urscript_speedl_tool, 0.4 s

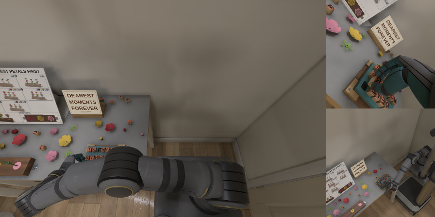R -346 664 144, 15 98 15, -1 -15 99, 15, tips 13 25 104, 20 54 105, 6 53 105. Base. Head 1 57. Camera 738, 0 84 54, 100 0 0

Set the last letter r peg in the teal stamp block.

speedl(in_tool([0.006, -0.008, 0.039, -0.03, -0.01, -0.06]), a=5)
rq_move(254)
set_thumb([0.002, 0.001, -0.001])
set_index([0.002, 0.001, 0.000])
set_middle([0.000, 0.000, 0.000])
set_base([0.000, 0.000, 0.000])
set_head([0.00, 0.00])
